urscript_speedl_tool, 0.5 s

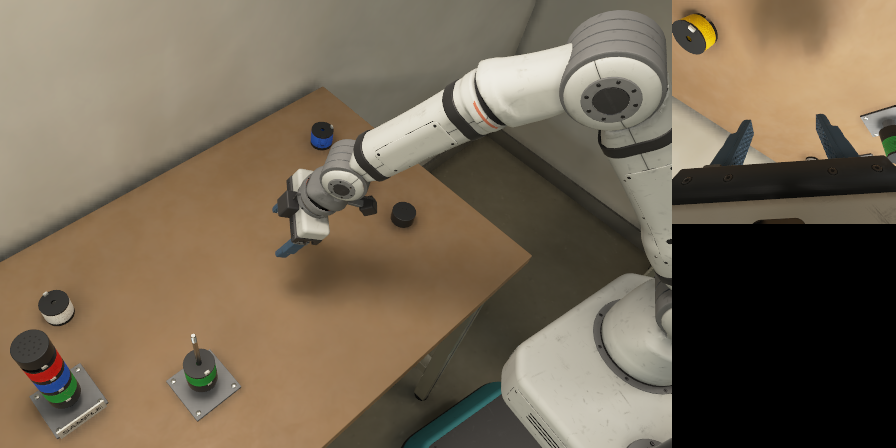R -15 854 610, -42 90 14, 12 21 -97, 72. Camera 1009, 7 80 59, 100 -9 0

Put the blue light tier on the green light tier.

speedl(in_tool([0.066, -0.189, 0.019, -0.09, -0.03, 1.80]), a=5)
rq_move(87)
